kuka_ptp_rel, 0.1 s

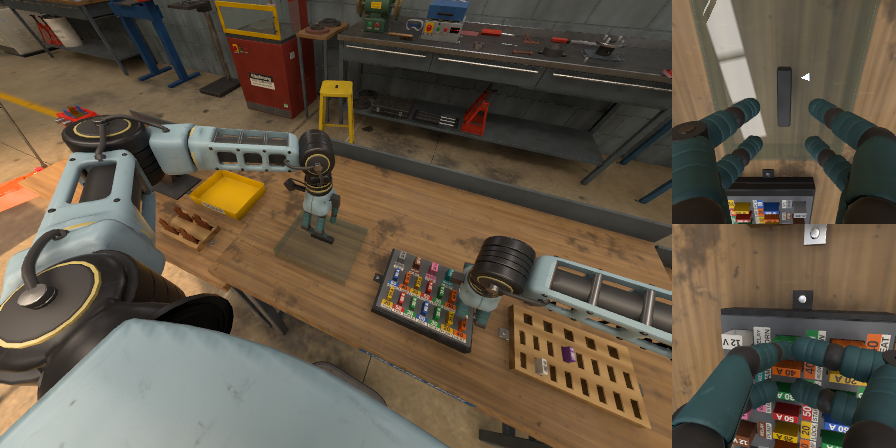R joints 87 41 -106 120 -116 85 80, 424 -149 76, 23 -19 -95, -97 -8 -22, 0, tips 1 0 132, 19 13 106, -19 12 106, -19 -12 105. L joints 91 63 -100 117 -94 81 57, 423 241 113, 0 0 -100, 100 6 0, 38, tips 19 27 131, 19 -27 131, -19 -27 131, -19 27 131. Torso joints 776. Base. Camera 119 36 588, 54 29 -79, 47 -88 0

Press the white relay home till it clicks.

R: PTP_REL {A1 0.18, A2 -0.96, A3 0.60, A4 -2.95, A5 0.88, A6 -0.47, A7 -2.07}
L: GRIP(37.9)
